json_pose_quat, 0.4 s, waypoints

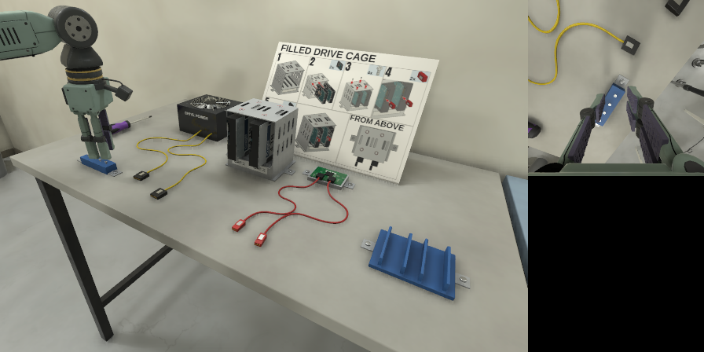R 624 239 64, 0 0 -100, -92 -40 0, 35. Base. Camera 202 -331 368, 80 32 -51, 40 -92 4
{"arm": {"position": [0.624, 0.239, 0.064], "rotation": [0.002, -0.837, 0.547, 0.000], "gripper": 0.035}, "base": [0.000, 0.000, 0.000]}

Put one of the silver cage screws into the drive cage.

{"arm": {"position": [0.625, 0.238, 0.059], "gripper": 0.012}}
